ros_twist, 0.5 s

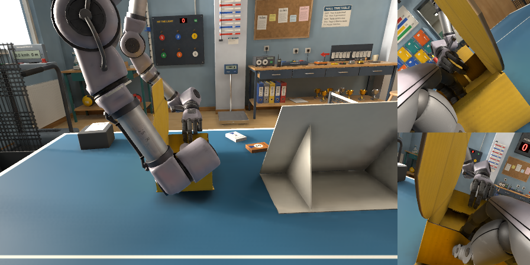R 31 -118 53, -20 45 -87, 34 86 37, 6, tips 18 43 124, 21 56 123, 5 71 125, -11 40 66, -27 38 60. L 101 92 54, -7 -41 -91, 22 88 -41, 47, tips 15 -15 124, 23 -78 125, 5 -77 125, -11 -41 61, -27 -37 60. Base. Camera -50 -731 401, 21 91 -35, 97 -24 -4

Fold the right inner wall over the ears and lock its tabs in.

right_twist: {linear: {x: 0.000, y: 0.000, z: 0.000}, angular: {x: 0.00, y: 0.00, z: 0.00}}
right_gripper: {position: 0.000}
right_thumb: {thumb_x: 0.000, thumb_y: 0.000, thumb_z: 0.000}
right_index: {index_x: 0.000, index_y: 0.000, index_z: 0.000}
right_middle: {middle_x: 0.000, middle_y: 0.000, middle_z: 0.000}
right_ring: {ring_x: 0.000, ring_y: 0.000, ring_z: 0.000}
right_little: {little_x: 0.000, little_y: 0.000, little_z: 0.000}
left_twist: {linear: {x: -0.001, y: -0.002, z: -0.001}, angular: {x: 0.01, y: 0.00, z: 0.00}}
left_gripper: {position: 0.047}
left_thumb: {thumb_x: 0.000, thumb_y: 0.000, thumb_z: 0.000}
left_index: {index_x: 0.000, index_y: 0.000, index_z: 0.000}
left_middle: {middle_x: 0.000, middle_y: 0.000, middle_z: 0.000}
left_ring: {ring_x: 0.000, ring_y: 0.005, ring_z: 0.007}
left_little: {little_x: 0.000, little_y: 0.000, little_z: 0.000}
cmd_vel: {linear: {x: 0.000, y: 0.000}, angular: {z: 0.000}}
